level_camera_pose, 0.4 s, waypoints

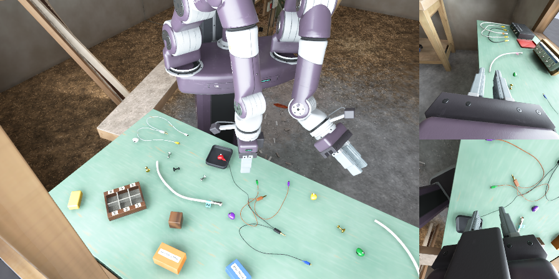R 106 655 556, 3 100 1, 2 1 -100, 44. L 404 599 491, 63 44 -63, -70 -1 -71, 22. Camera 734, 0 71 71, 100 0 0
R526664389503600501502501400044 L601650373563544437430499429022

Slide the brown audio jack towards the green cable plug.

R541670371499600501544501410044 L601650372564544437430499429022
